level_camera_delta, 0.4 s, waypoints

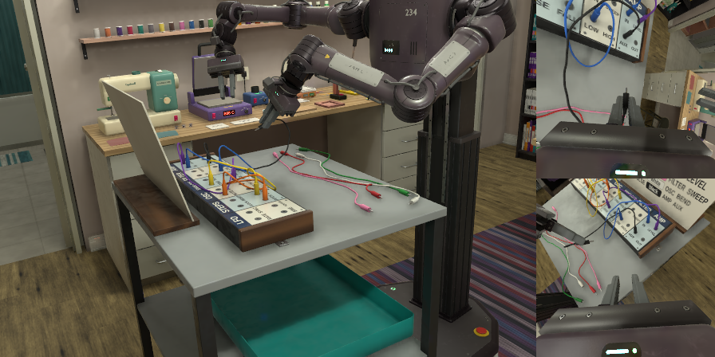R -147 284 1619, 2 83 -56, -99 11 12, 22. L -30 345 1465, -53 79 32, -43 -57 69, 10. Base. Camera 491, -2 33 94, 100 6 0

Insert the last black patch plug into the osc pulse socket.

R500500500500500500500 L509488430535414480491 B500500500
